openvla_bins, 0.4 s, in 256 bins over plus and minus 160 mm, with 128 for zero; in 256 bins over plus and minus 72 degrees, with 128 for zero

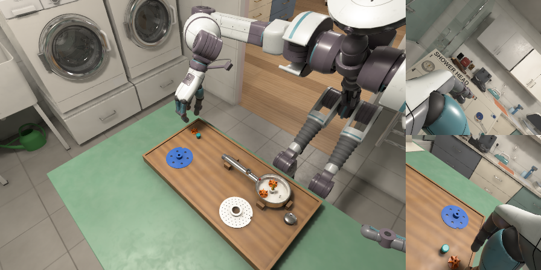R -44 -75 911, 4 70 72, -71 52 -47, 17, tips 21 32 153, 23 84 154, 9 54 93. L 271 215 367, -94 -3 35, 29 -64 71, 119, tips 21 13 152, 30 -130 154, 6 -130 154. Camera 701, -5 -70 -71

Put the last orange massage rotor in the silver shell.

129 129 126 127 128 129 36 128 128 128 128 128 128 128 128 128 128 128 128 128 128 128 255 128 128 128 128 128 128 128 128 128
